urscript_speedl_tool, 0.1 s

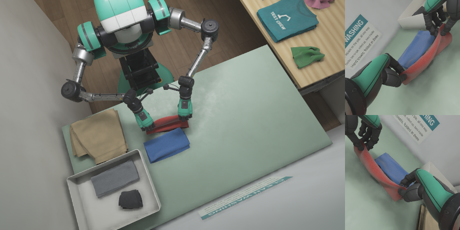R -146 1113 278, 6 100 -8, 56 -10 -83, 1, tips 18 43 122, 21 60 126, 4 58 125, -13 53 122, -27 54 109. L 27 1114 328, -1 99 -10, 4 10 99, 0, tips 16 -42 123, 16 -58 126, 4 -56 125, -13 -51 122, -28 -53 109. Base. Camera 1206, -2 96 29, 100 2 0

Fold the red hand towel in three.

speedl(in_tool([-0.029, 0.087, -0.038, 0.03, 0.00, -0.15]), a=5) # right
rq_move(255) # right
set_thumb([0.000, 0.000, 0.000]) # right
set_index([0.000, 0.000, 0.000]) # right
set_middle([0.000, 0.000, 0.000]) # right
set_ring([0.000, 0.000, 0.000]) # right
set_little([0.000, 0.000, 0.000]) # right
speedl(in_tool([-0.010, -0.062, -0.036, -0.08, 0.00, -0.19]), a=5) # left
rq_move(255) # left
set_thumb([0.002, -0.020, -0.007]) # left
set_index([0.000, 0.000, 0.000]) # left
set_middle([0.000, 0.000, 0.000]) # left
set_ring([0.000, 0.000, 0.000]) # left
set_little([0.000, 0.000, 0.000]) # left
set_base([0.000, 0.000, 0.00])
